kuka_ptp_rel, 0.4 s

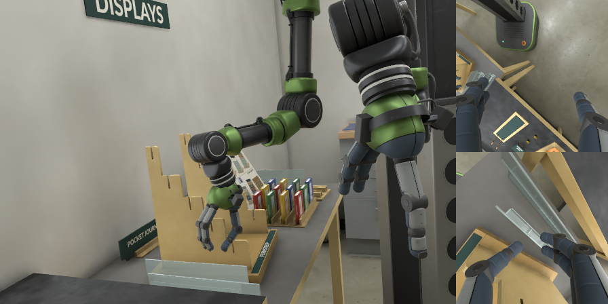R joints -28 1 88 8 -106 10, 432 -16 132, 33 19 -93, 89 27 37, 27, tips 0 -23 145, 12 21 147, -12 21 147. L joints 49 -6 129 -16 -103 -145, 282 462 326, 0 -26 -97, 0 97 -26, 126, tips 0 75 145, 12 -74 147, -12 -74 147. Torso joints 781. Base. Camera 559 921 504, -19 -97 -16, -97 21 -11

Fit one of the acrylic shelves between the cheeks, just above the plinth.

R: PTP_REL {A1 1.18, A2 9.92, A3 -14.13, A4 -15.35, A5 -3.27, A6 -24.58}
R: GRIP(27.1)
L: PTP_REL {A1 -0.03, A2 -0.04, A3 0.07, A4 -0.02, A5 -0.02, A6 0.01}
